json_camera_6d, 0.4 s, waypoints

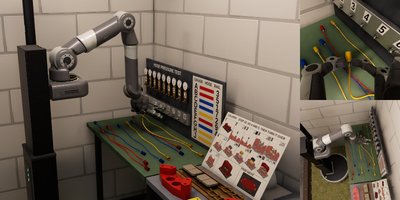R -28 83 2496, 27 52 81, 95 0 -32, 9, tips 0 -20 158, 30 117 163, 0 13 160, -30 112 167. Base. Camera 830, -1 -97 -26
{"arm": {"position": [-0.028, 0.083, 2.496], "rotation": [0.164, -0.853, 0.496, 0.948, -0.002, -0.317], "gripper": 0.009, "thumb": [0.000, -0.020, 0.158], "index": [0.030, 0.117, 0.163], "middle": [0.000, 0.013, 0.160], "ring": [-0.030, 0.112, 0.167]}, "base": [0.000, 0.000, 0.000]}

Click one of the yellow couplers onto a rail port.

{"arm": {"position": [-0.009, 0.088, 2.441], "rotation": [0.368, -0.833, 0.414, 0.823, 0.085, -0.562], "gripper": 0.000, "thumb": [0.000, -0.009, 0.152], "index": [0.030, 0.110, 0.168], "middle": [0.000, -0.004, 0.150], "ring": [-0.030, 0.108, 0.169]}, "base": [0.000, 0.000, 0.000]}
